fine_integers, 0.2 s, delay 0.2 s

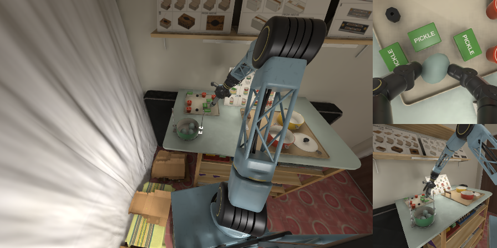R 764 -164 72, 27 28 -92, 79 -62 4, 37, tips 0 -31 176, 30 120 161, 0 29 178, -30 120 160. Base. Camera 19 188 697, 66 -12 -74, -18 -98 0
76357,-16442,7206,-26493,-13015,-5620,3681,0,-3132,17568,3034,11993,16050,0,2880,17804,-3034,11983,16043,0,0,0

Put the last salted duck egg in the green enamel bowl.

72236,-8964,12791,-27579,-11131,-5705,2232,0,-2319,17386,3034,12027,16022,0,1733,17442,-3034,11992,16033,-11,1,3
